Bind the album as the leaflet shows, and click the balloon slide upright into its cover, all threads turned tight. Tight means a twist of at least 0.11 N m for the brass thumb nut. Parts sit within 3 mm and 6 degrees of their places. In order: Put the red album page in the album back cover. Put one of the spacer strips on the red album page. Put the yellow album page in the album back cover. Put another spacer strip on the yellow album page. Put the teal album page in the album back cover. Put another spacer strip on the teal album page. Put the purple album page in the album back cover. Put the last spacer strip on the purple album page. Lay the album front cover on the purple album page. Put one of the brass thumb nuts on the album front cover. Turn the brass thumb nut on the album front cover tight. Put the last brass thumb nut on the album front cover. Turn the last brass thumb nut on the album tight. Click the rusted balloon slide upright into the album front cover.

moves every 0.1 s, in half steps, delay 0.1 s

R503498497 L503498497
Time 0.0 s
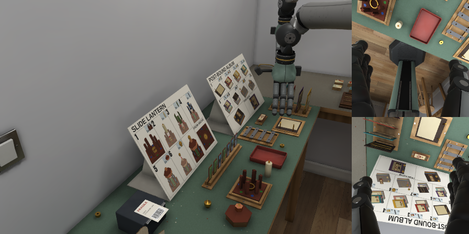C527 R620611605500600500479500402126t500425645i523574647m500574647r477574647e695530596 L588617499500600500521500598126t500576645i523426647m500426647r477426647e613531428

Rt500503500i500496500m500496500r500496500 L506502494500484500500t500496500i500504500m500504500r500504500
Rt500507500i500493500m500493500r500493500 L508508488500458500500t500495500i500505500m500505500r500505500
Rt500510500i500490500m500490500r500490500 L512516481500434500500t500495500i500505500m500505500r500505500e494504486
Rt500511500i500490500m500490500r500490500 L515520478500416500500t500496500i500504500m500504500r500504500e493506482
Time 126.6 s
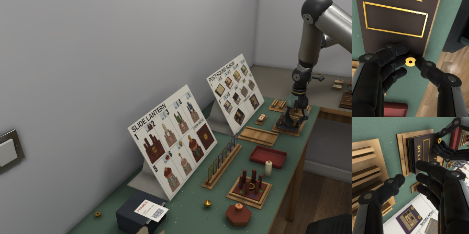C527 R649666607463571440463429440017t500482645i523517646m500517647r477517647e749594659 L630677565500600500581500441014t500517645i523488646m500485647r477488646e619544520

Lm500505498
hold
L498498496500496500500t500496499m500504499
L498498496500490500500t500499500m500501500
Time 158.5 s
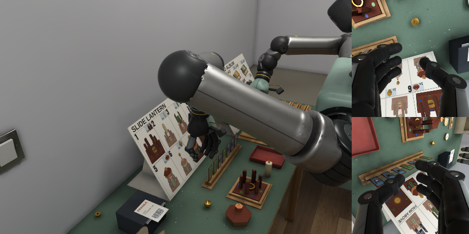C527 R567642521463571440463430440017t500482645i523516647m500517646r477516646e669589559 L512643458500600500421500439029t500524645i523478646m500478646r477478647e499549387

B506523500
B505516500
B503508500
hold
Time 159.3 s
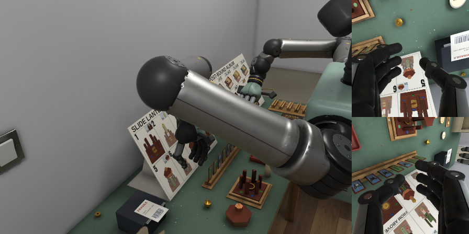C527 R560643515463571440463429440017t500482645i523516647m500517646r477516646e664589554 L506642452500600500421500439029t500524645i523478646m500478646r477478647e493549382

L469500487501500501500
L437498479504500501500
L416498472506500503500
L406500468506502503500
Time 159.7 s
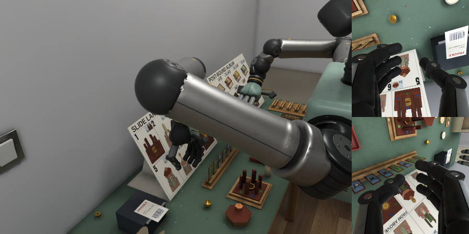C527 R560643515463571440463429440017t500482645i523516647m500517646r477516646e664589554 L497642450499600502421501439029t500524645i523478646m500478646r477478647e492550376

L402500470507502504500
L403500468506500506500e496508466
L403498468506500506500e498506473
L405498470e498508479
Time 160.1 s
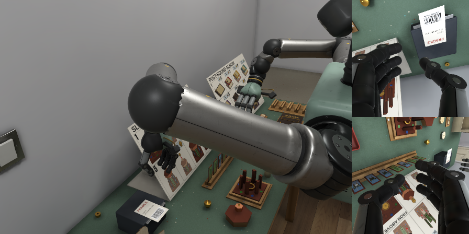C527 R560642515463571440463429440017t500482645i523516647m500517646r477516646e664589554 L475643443497600506420501439029t500524645i523478646m500478646r477478647e491552367

L405500470506500503500e497512486
L402504473507500504500
L403514477506500506500
L409528482504500504500
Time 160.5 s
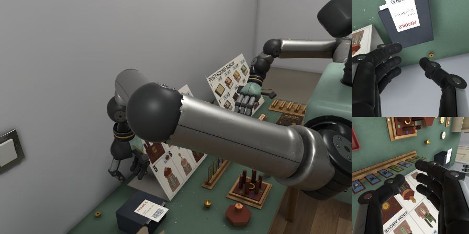C527 R560642515463571440463429440017t500482645i523516647m500517646r477516646e664590554 L454643438495599510420502440029t500524645i523478646m500478646r477478647e490556365

L419548495
L429564504503500503500e477554542
L441576515e478560549
L451582519e481566554
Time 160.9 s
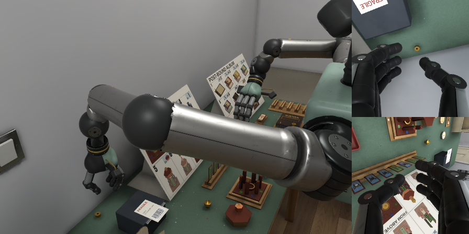C527 R560642515463571440463429440017t500482645i523516647m500517646r477516646e664589554 L436655437494599512420503440029t500524645i523478646m500478646r477478647e486566373

L464582518e484572551
L476578516
L485566513
L492552509
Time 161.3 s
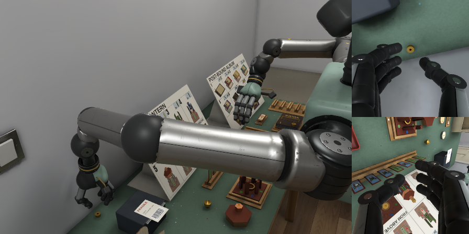C527 R560643515463571440463430440017t500482645i523516647m500517646r477516646e664589554 L428673441494599512420503440029t500524645i523478646m500478646r477478647e483579382

L497528503
L503508500
hold
hold
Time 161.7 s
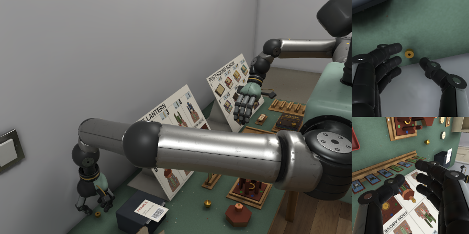C527 R560643515463571440463429440017t500482645i523516647m500517646r477516646e664589554 L427678442493599513420502440029t500524645i523478646m500478646r477478647e483581383

Li500509500
Li500515495
Li500516495
Li500515494
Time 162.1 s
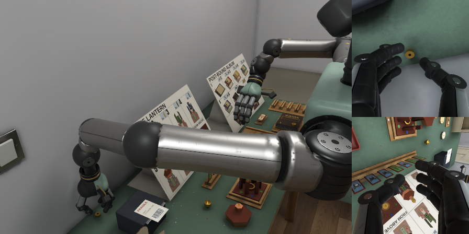C527 R560643515463571440463429440017t500482645i523516647m500517646r477516646e664589554 L427678442493599513420502440029t500524645i523488644m500478646r477478647e483581383

Li500512496
hold
hold
hold
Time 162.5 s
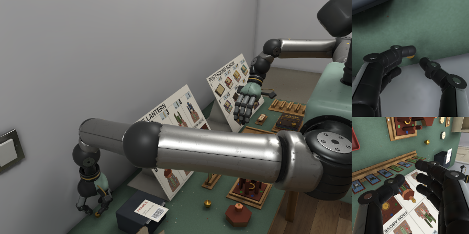C527 R560643515463571440463429440017t500482645i523516647m500517646r477516646e664589554 L428678442493599513420502440029t500524645i523501640m500478646r477478647e483581383

hold
L497518503499500501500
L495536509
L496540510
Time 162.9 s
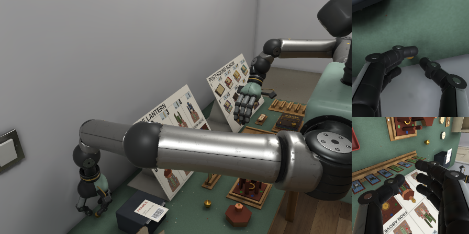C527 R560642515463571440463429440017t500482645i523516647m500517646r477516646e664589554 L427682443493599512420502440029t500524645i523502639m500478646r477478647e483584386

L497530506
L501518499
hold
hold
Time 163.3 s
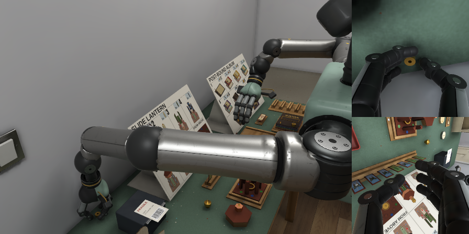C527 R560642515463571440463429440017t500482645i523516647m500517646r477516646e664589554 L426686444493599512420501440028t500524645i523502639m500478646r477478647e483587388

hold
Lm500502501
Lt500497501
hold
Lm500502501
Lm500502501
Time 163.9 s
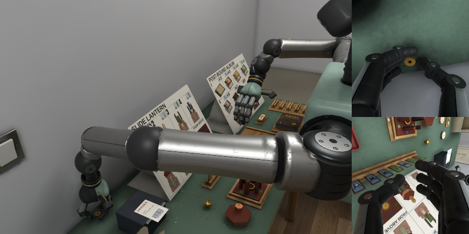C527 R560642515463571440463429440017t500482645i523516647m500517646r477516646e664589554 L426686444492599512420501440025t500523646i523502639m500480648r477478647e483587388

Lm500502501
Lm500503500
Lm500502501
L501502499m500502501
hold
Lt500499501m500501500
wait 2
L500502497
L501500499
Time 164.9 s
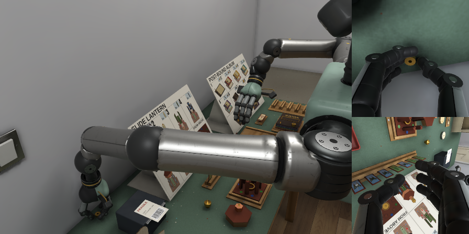C527 R560643515463571440463429440017t500482645i523516647m500517646r477516646e664589554 L426686444493599512420501440020t500520646i523502639m500483649r477478647e484587388

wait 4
L501498499
hold
Lt500499500
hold
Lt500498501
hold
hold
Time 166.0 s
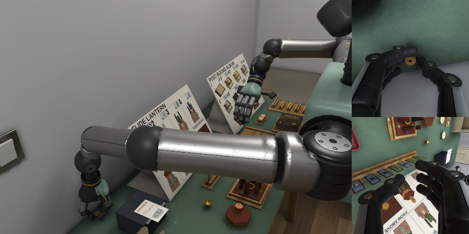C527 R560642515463571440463429440017t500482645i523516647m500517646r477516646e664589554 L426686444493599512420501440019t500519648i523502639m500483649r477478647e483586388

Lt500498500
Lt500498500
hold
Lt500498501
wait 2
L503498497t500498500
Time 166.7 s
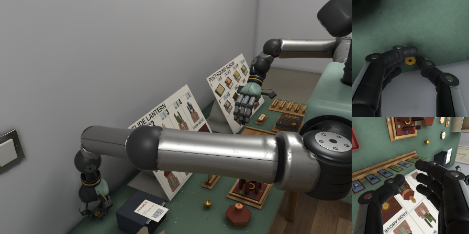C527 R560642515463571440463429440017t500482645i523516647m500517646r477516646e664589554 L426685444492599512420501440017t500518648i523502639m500483649r477478647e483586388

L503494497
L501490496
L501488496
L501488496t500498500
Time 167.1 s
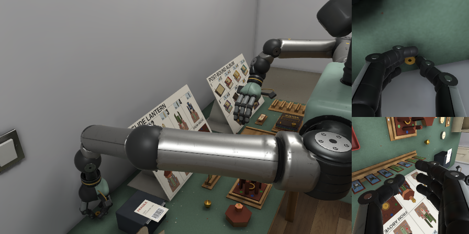C527 R560643515463571440463429440017t500482645i523516647m500517646r477516646e664589554 L426684444493599512420501440016t500517649i523502639m500483649r477478647e483585387

L501488496
hold
Lm500501500
hold
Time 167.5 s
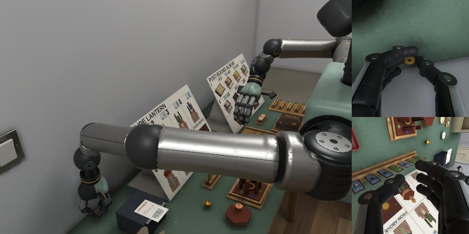C527 R560642515463571440463429440017t500482645i523516647m500517646r477516646e664589554 L426683444493599512420501440016t500516649i523502639m500482649r477478647e483585387

hold
L503498497
L503494497
L503474494
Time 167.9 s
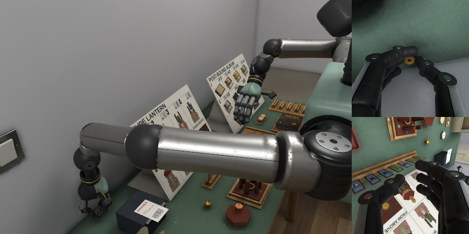C527 R560643515463571440463429440017t500482645i523516647m500517646r477516646e664589554 L426683444493599512420501440016t500516649i523502639m500482649r477478647e483584387

L505450491
L511428488500500500500
L519416485496500499500
L531412482493498496500e510442490
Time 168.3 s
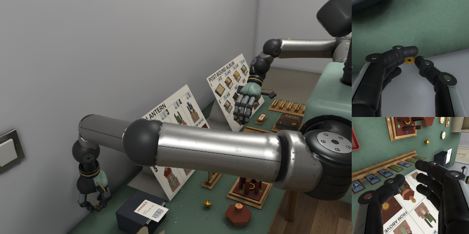C527 R560643515463571440463429440017t500482645i523516647m500517646r477516646e664589554 L428671442493599512420501440016t500516649i523502639m500482649r477478647e484576382

L542414479491494495500
L549416478490490493500
L558420480490486490500
L572432488491474492500e518446493
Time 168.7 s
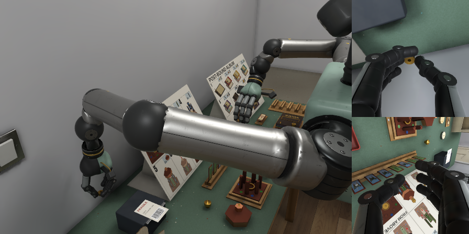C527 R560643515463571440463429440017t500482645i523516647m500517646r477516646e664589554 L437653438496600505423500436016t500516649i523502639m500482649r477478647e486564378

L583446497493460493500e522440491
L593466504496448496500e517458488
L599482512497440497500e513472490
L599494518500436497500e508482494
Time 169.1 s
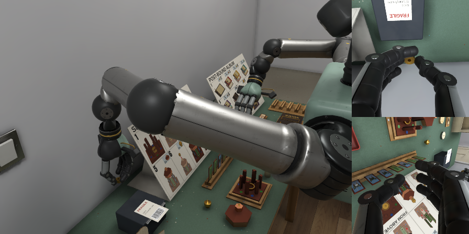C527 R560643515463571440463429440017t500482645i523516647m500517646r477516646e664590554 L456643438499600500448500415016t500516649i523502639m500482649r477478647e490554373

L601498522500434497500e508482500
L599500520501432499500e504488504
L601500522500430500500e507484510
L599498520501432499500e509484517
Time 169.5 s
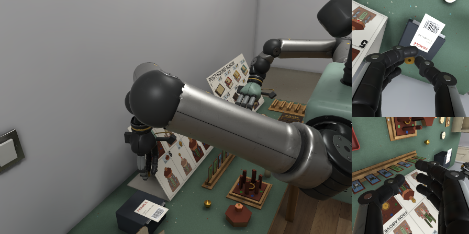C527 R560642515463571440463429440017t500482645i523516647m500517646r477516646e664589554 L477643443499600500495500400016t500516649i523502639m500482649r477478647e492550374

L598498519501434499500e506492520
L589498516501440499500
L574500512500450497500
L543500508500470497500
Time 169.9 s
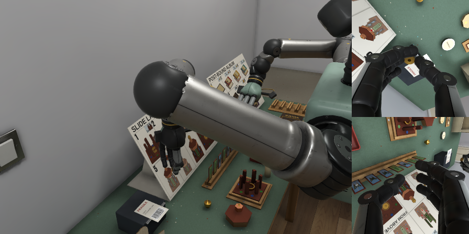C527 R560643515463571440463429440017t500482645i523516647m500517646r477516646e664589554 L497642448499600500540500408016t500516649i523502639m500482649r477478647e493549377

L513500501500490500500
hold
hold
L500498497501500499500
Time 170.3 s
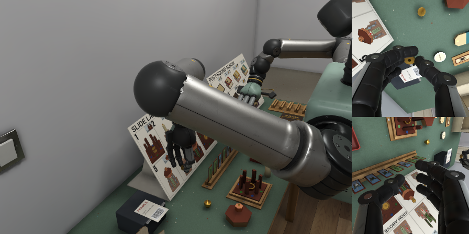C527 R560643515463571440463429440017t500482645i523516647m500517646r477516646e664589554 L500643449499600500548500412016t500516649i523502639m500482649r477478647e493549378

B499496500
B497490500
B495483501
B493475501
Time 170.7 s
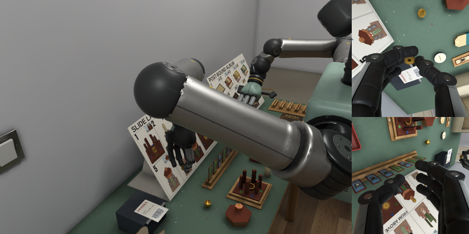C527 R562642516463571440463430439017t500482645i523516647m500517646r477516646e667589557 L502643450500600500548500412016t500516649i523502639m500482649r477478647e496550380

B491468501
B490462501
B488457501
B487452501
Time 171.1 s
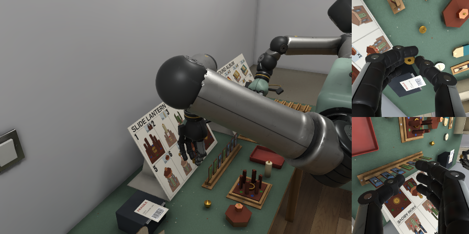C527 R573642527463571440463430439017t500482645i523516647m500517646r477516646e678589568 L513643460500600500548500412016t500516649i523502639m500482649r477478647e508550391

B485446501
B484442502
B483439502
B482436501
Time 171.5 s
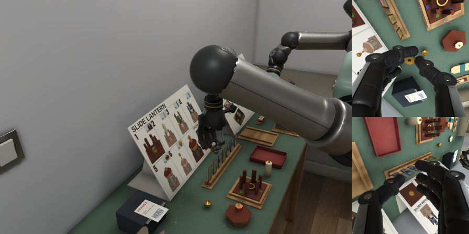C527 R590642543463571440463429439017t500482645i523516647m500517646r477516646e696589586 L531643477500600500548500413016t500516649i523502639m500482649r477478647e526550408

B481433501
B481432502
B481431502
B482432502
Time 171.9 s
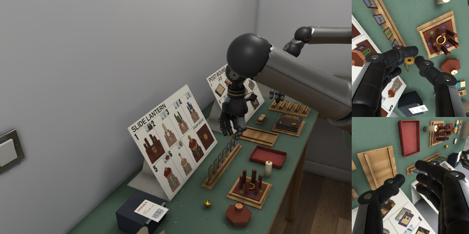C527 R612642564464571440464429439017t500482645i523516647m500517646r477516646e718589608 L553643497500600500549500413016t500516649i523502639m500482649r477478647e549550429

B482434502
B482436502
B482437502
B484440502
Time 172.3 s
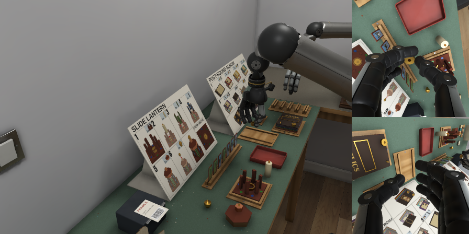C527 R633643584464571439464429439017t500482645i523516647m500517646r477516646e738589628 L574643517500600500549500413016t500516649i523502639m500482649r477478647e570550449

B485445501
B486448501
B487454501
B489460501
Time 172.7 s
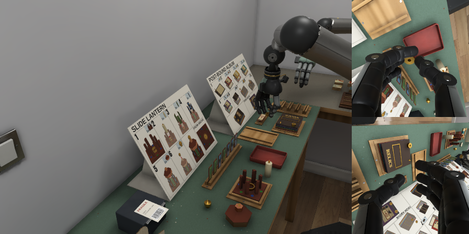C527 R650643602464571439464429439017t500482645i523516647m500517646r477516646e754589645 L592643534500600500550500413016t500516649i523502639m500482649r477478647e587550464

B490466501
B493473501
B495480501
B496487500
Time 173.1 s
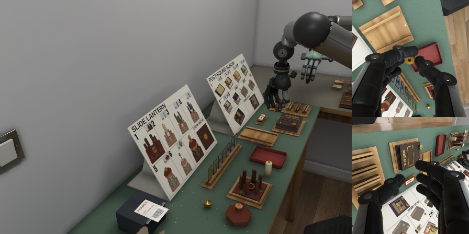C527 R660642611464571439465429439017t500482645i523516647m500517646r477516646e763589654 L602642544500600500550500413016t500516649i523502639m500482649r477478647e596550473

hold
hold
hold
hold
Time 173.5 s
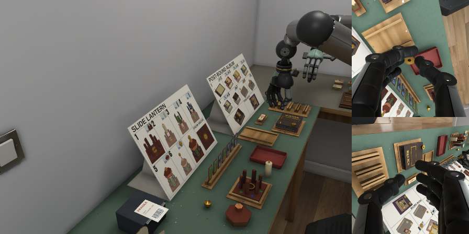C527 R662642613464571439464429439017t500482645i523516647m500517646r477516646e764589655 L604643545500600500550500413016t500516649i523502639m500482649r477478647e598550474

hold
hold
hold
L501498496
